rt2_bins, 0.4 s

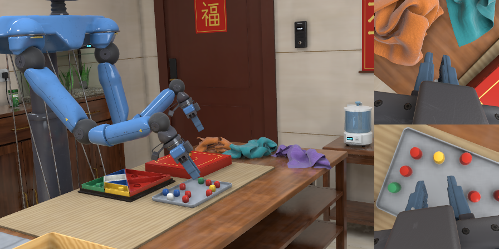R 725 -60 899, 44 28 -85, 53 -85 0, 34. L 413 454 952, 35 26 -90, 55 -83 -2, 13. Base. Camera 1698 -1468 1386, -57 80 -18, 82 57 -6

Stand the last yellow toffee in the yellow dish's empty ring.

0 165 144 121 128 127 120 164 128 128 128 128 128 128 218 128 128 128
